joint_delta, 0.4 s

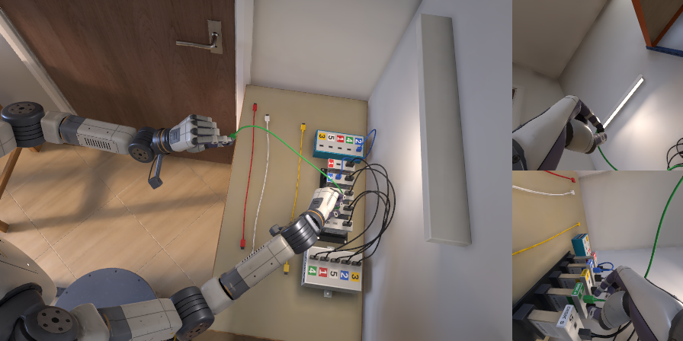R joints 31 23 13 69 29 -43 -71, 714 -514 939, 47 -54 -70, 83 53 15, 10, tips 15 29 124, 15 65 125, 6 44 74, -10 40 66, -22 40 59. L joints 60 9 -76 82 77 27 -34, 600 -214 1183, 62 -77 -13, 8 23 -97, 0, tips 16 -36 125, 16 -55 126, 7 -45 63, -10 -44 56, -22 -42 51. Torso joints 770. Base. Camera 264 -493 2000, 35 20 -91, 57 -82 4

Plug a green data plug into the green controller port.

R460484507585468465540499t500500500i500499500m500500500r500500500l501500501 L499501500501500500499500t501491497i502510496m500500500r500501501l500500500 B500500500
